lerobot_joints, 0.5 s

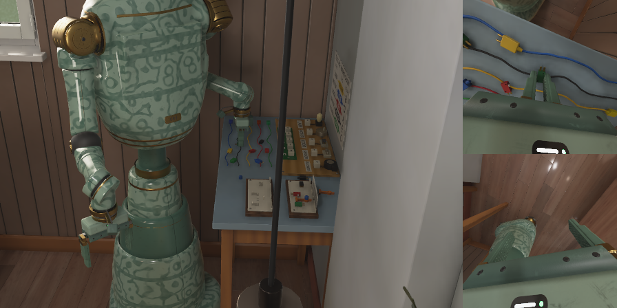R joints 9 4 17 94 138 126 119, 371 -360 62, 0 0 -100, 0 -100 0, 110. L joints -48 -9 41 116 52 -86 39, -3 404 13, 0 0 -100, -84 55 0, 14. Torso joints 464. Base. Camera 1459 -831 972, -69 56 -47, 62 78 2
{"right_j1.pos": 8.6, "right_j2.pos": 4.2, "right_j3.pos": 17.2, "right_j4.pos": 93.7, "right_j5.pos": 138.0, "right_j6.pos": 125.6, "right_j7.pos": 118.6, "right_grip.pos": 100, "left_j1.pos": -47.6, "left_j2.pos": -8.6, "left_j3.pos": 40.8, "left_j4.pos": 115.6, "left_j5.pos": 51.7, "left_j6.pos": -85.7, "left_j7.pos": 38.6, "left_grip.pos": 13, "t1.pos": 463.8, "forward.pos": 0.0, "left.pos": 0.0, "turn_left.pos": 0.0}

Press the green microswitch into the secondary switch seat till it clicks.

{"right_j1.pos": 8.6, "right_j2.pos": 4.2, "right_j3.pos": 17.3, "right_j4.pos": 93.6, "right_j5.pos": 138.0, "right_j6.pos": 125.6, "right_j7.pos": 118.6, "right_grip.pos": 100, "left_j1.pos": -50.0, "left_j2.pos": -8.1, "left_j3.pos": 39.8, "left_j4.pos": 121.9, "left_j5.pos": 54.0, "left_j6.pos": -90.3, "left_j7.pos": 39.3, "left_grip.pos": 0, "t1.pos": 463.8, "forward.pos": 0.0, "left.pos": 0.0, "turn_left.pos": 0.0}
